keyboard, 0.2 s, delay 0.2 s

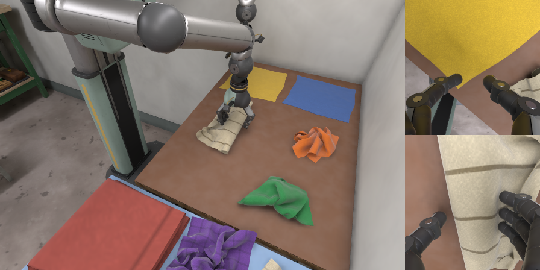R 113 601 686, 0 100 -1, -89 0 45, 69, tips 0 -44 145, 23 43 147, 0 43 146, -23 42 147. L 158 531 956, 1 100 1, 31 0 -95, 27, tips 0 23 145, 23 -102 129, 0 -21 147, -23 -103 129. Base. Camera 1429, -1 70 71, 100 2 0

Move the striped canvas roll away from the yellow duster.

R> f3 L> x1
